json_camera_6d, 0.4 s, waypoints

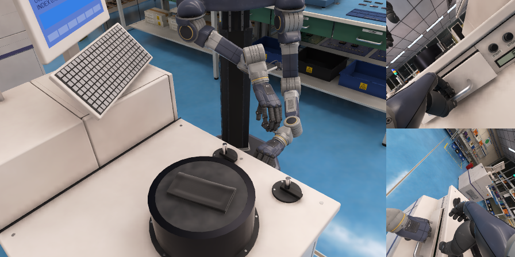R 257 -22 1153, -11 87 49, 50 47 -73, 65, tips 15 7 124, 21 87 126, 4 86 126, -12 87 122, -27 89 109. L 239 159 1271, -40 90 16, 61 13 78, 0, tips 16 -37 124, 23 -51 125, 4 -51 124, -13 -53 121, -27 -51 109. Camera 1636, -8 -79 -61
{"right": {"position": [0.257, -0.022, 1.153], "rotation": [0.862, -0.165, 0.479, 0.496, 0.471, -0.730], "gripper": 0.065, "thumb": [0.015, 0.007, 0.124], "index": [0.021, 0.087, 0.126], "middle": [0.004, 0.086, 0.126], "ring": [-0.012, 0.087, 0.122], "little": [-0.027, 0.089, 0.109]}, "left": {"position": [0.239, 0.159, 1.271], "rotation": [-0.688, -0.409, 0.599, 0.607, 0.127, 0.784], "gripper": 0.000, "thumb": [0.016, -0.037, 0.124], "index": [0.023, -0.051, 0.125], "middle": [0.004, -0.051, 0.124], "ring": [-0.013, -0.053, 0.121], "little": [-0.027, -0.051, 0.109]}}

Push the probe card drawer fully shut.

{"right": {"position": [0.256, -0.022, 1.153], "rotation": [0.861, -0.166, 0.480, 0.496, 0.475, -0.726], "gripper": 0.064, "thumb": [0.015, 0.006, 0.124], "index": [0.021, 0.087, 0.126], "middle": [0.004, 0.088, 0.126], "ring": [-0.012, 0.087, 0.122], "little": [-0.028, 0.090, 0.109]}, "left": {"position": [0.225, 0.168, 1.259], "rotation": [-0.695, -0.418, 0.585, 0.595, 0.123, 0.795], "gripper": 0.000, "thumb": [0.019, -0.077, 0.102], "index": [0.019, -0.034, 0.116], "middle": [0.004, -0.047, 0.122], "ring": [-0.012, -0.048, 0.119], "little": [-0.024, -0.044, 0.106]}}
